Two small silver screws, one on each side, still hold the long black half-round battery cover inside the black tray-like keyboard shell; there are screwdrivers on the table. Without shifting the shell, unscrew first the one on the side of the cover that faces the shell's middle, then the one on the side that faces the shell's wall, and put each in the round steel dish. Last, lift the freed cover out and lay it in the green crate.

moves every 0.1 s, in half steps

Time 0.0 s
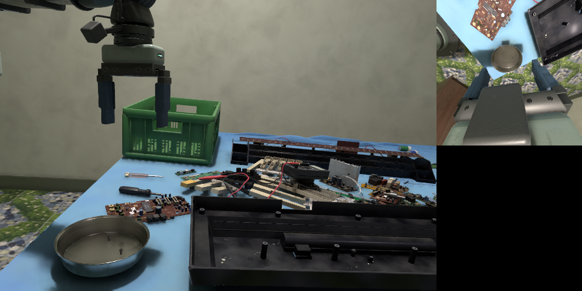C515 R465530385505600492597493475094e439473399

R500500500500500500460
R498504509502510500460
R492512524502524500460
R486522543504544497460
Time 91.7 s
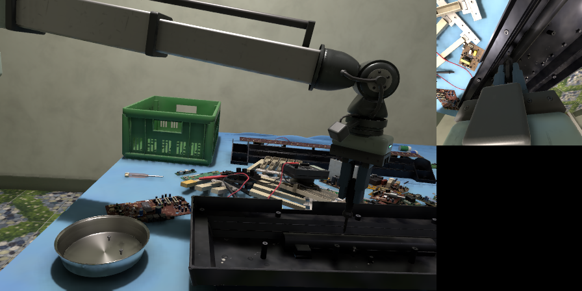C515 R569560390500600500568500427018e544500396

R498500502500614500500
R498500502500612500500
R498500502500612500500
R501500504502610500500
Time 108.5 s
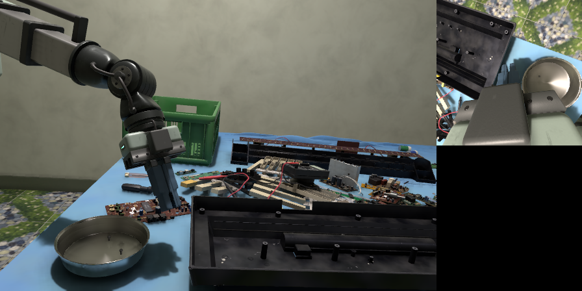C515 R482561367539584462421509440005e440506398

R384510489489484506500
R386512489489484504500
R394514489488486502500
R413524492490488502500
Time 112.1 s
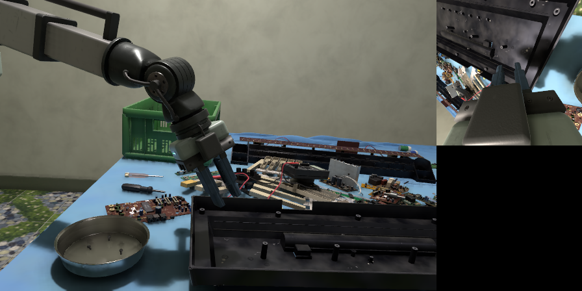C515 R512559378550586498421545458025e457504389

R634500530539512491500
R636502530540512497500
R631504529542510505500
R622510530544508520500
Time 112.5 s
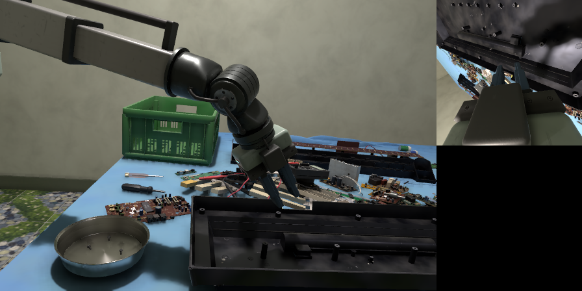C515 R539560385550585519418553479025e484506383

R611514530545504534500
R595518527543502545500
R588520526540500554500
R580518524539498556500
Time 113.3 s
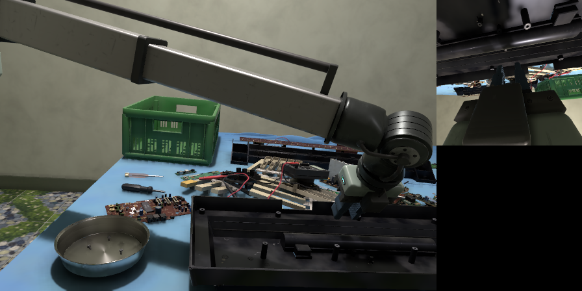C515 R569570393497581558400501493025e546518368

R504536501
R500524500
hold
hold
hold
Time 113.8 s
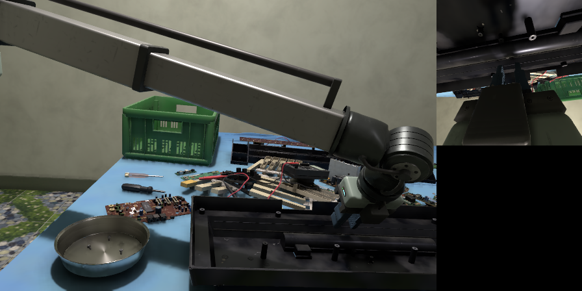C515 R569574394496581559400500493025e548523368

R500512500500500500490
R502524500
R502526500
R500518500
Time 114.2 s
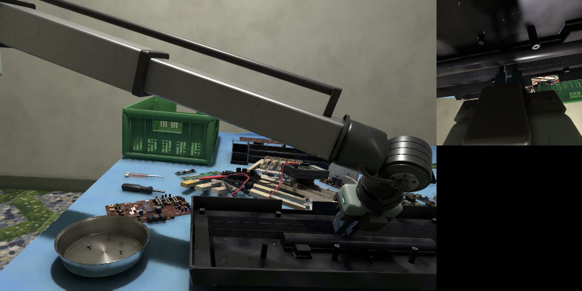C515 R569578393496581559400500493015e548526367

R500510500
hold
R500502500500500500485
hold
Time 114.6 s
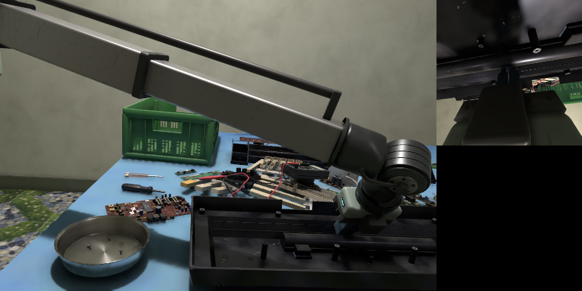C515 R569579393496581559400500493006e548527367

hold
hold
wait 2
R500488500
R500476500
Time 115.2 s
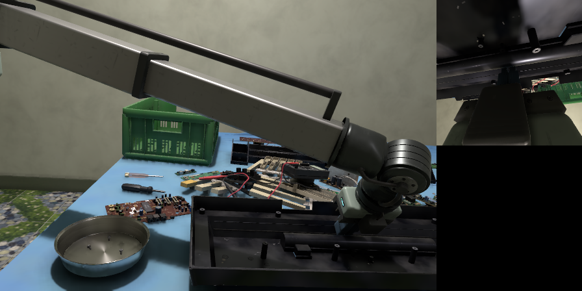C515 R569579393496581559400500493005e548527367

R500458500
R496446499498504498500
R480436491492514491500
R459442485486526480500
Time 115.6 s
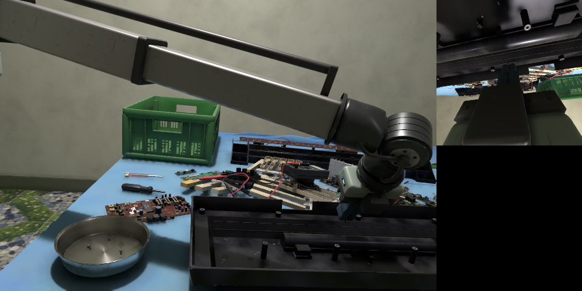C515 R568568393500582557400502497005e544516368

R439458477484540468500
R424474471483550461500
R406482467484558460500
R396484464489558465500
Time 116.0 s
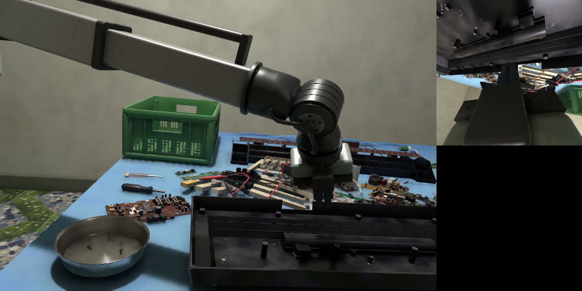C515 R553562387537583541408528528005e508509372

R381488461498558476500
R371494461506556489500
R365498462513554502500
R362498460516552509500
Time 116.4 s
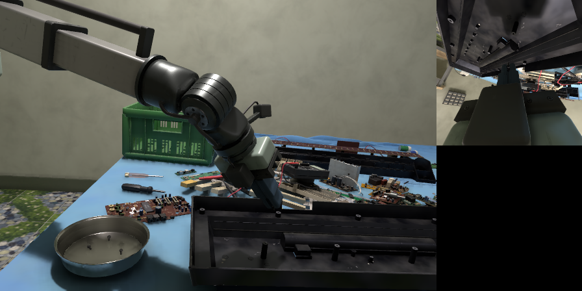C515 R527560379558578523430534562005e471509376

R365502464517550513500
R361504463517550513500
R363504464518550511500
R369504465518548509500
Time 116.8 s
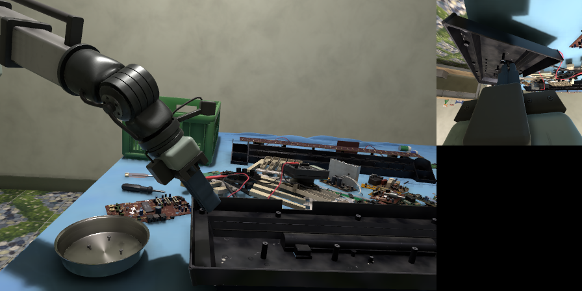C515 R502560372558580513451522584005e443508376

R378506466517546505500
R387510470515542503500
R389512470517540503500
R397514472516538501500
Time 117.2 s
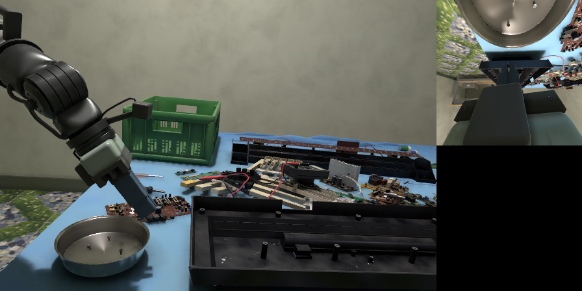C515 R474562364559581503484508598005e420508375

R414524477512532500500
R436534483510524500500
R468540490
R489538496502504502500
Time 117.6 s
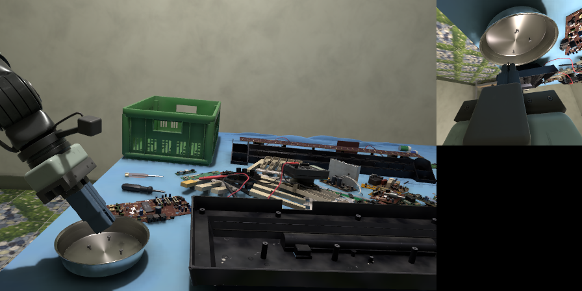C515 R460568360559581500501500600005e407513375

R498524500
hold
hold
hold
R502512500
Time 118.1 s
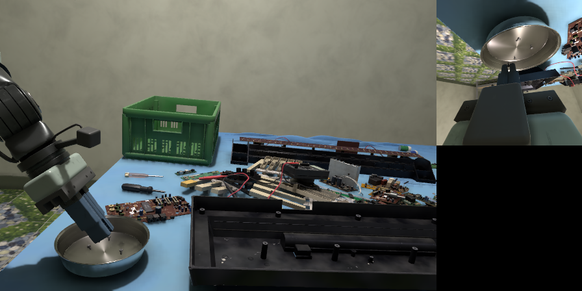C515 R460571360559581499501500600005e407516375

R504524497
R504530497
R502526498
R502522500
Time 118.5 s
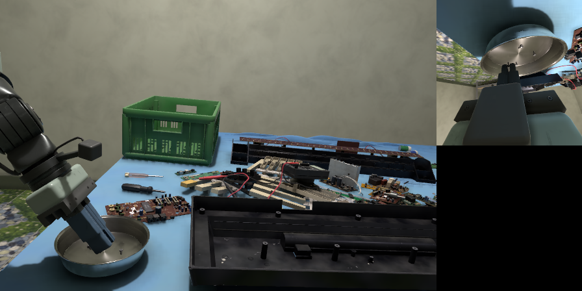C515 R460576360559581499501500600005e408520374

R500516500500500500510
R500508500
hold
hold
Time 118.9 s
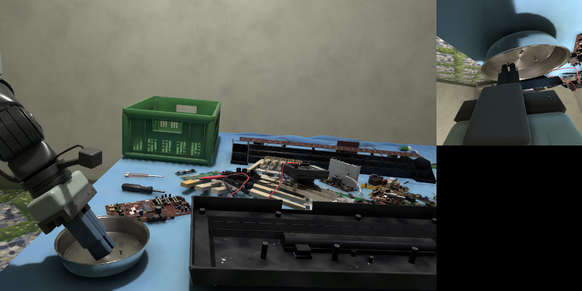C515 R460578360559581499501500600006e408522374

R500500500
hold
hold
hold
R500480500
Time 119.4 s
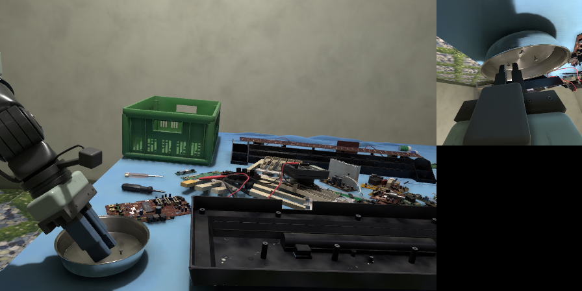C515 R460578360559581499501500600015e408522374

R502456500498498500529
R515436503492490499500
R534434508484480499500
R563446513469462498500
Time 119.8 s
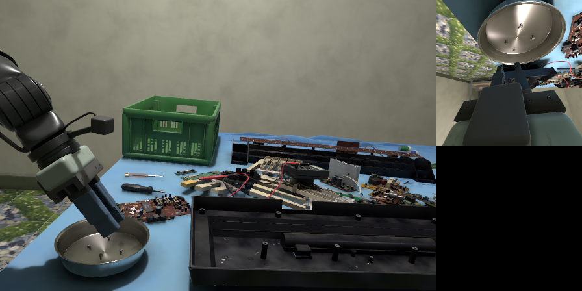C515 R465565361559581498491508599029e411512375

R588464516459448497500
R601476518453440499500
R601480520451440499500
R600484522451440499500
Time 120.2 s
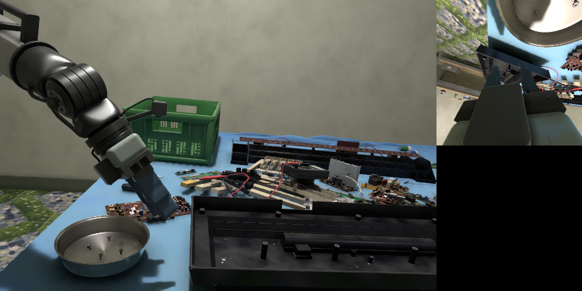C515 R485560365561579497453540579044e428508378

R597486521453440499500
R601490520453438501500
R599496520454440502500
R602498522452440503500
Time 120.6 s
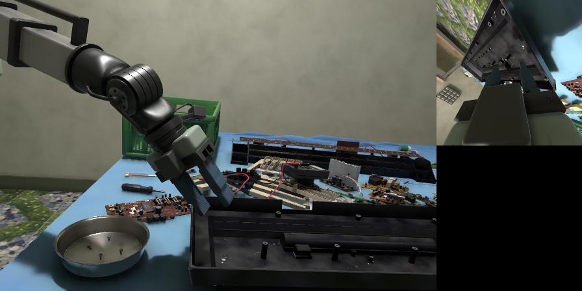C515 R506559369561579497427559534044e446508381

R599498520454440502500
R599498520454438504500
R601500520452438505500
R600502522454438502500
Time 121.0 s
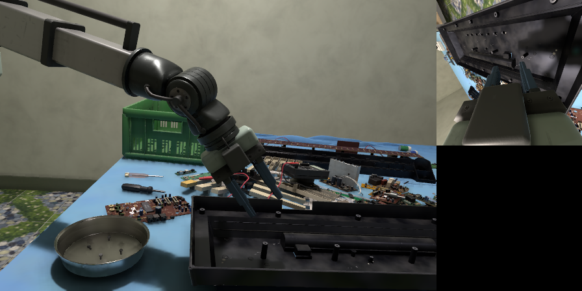C515 R527559374561579497422559480044e467508384

R597502521454438502500
R600502522454436504500
R599502520455438508500
R599506520457436510500
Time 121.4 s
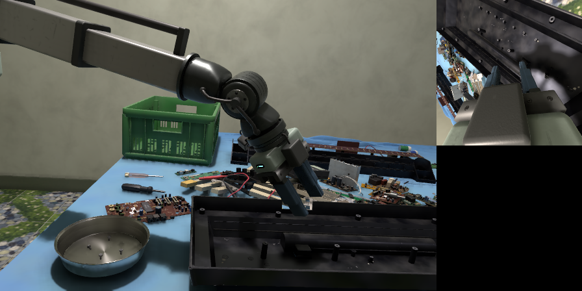C515 R548559378559581498440541431044e488508387

R595510519459436512500
R596514523462434515500
R591516522464434517500
R589518520467434518500
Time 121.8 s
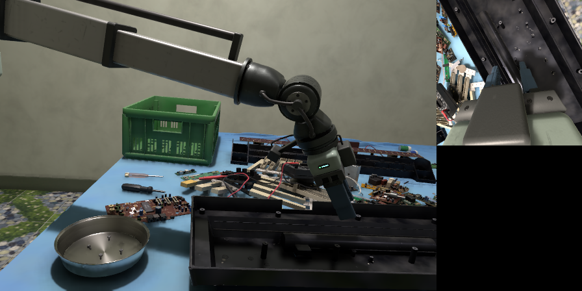C515 R567562383550587501478514404044e511508389

R583520519471438518500
R564532515480454512500
R540546509489472506500
R519546505494488503500
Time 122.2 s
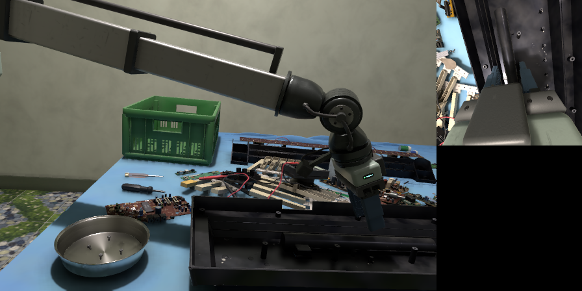C515 R579570386542591503506500400044e530512390

R509536502
R502522500500500500500
R500510500
hold
hold
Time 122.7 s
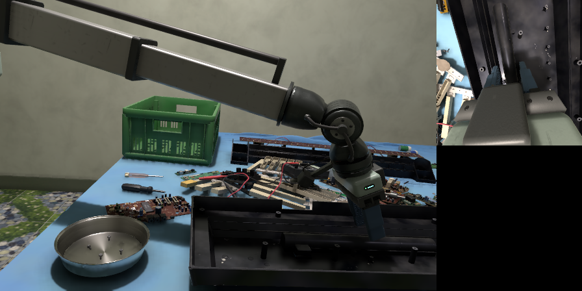C515 R579573386542591503507500400044e531516390

R498512500
R498526500
R500532500
R500526500
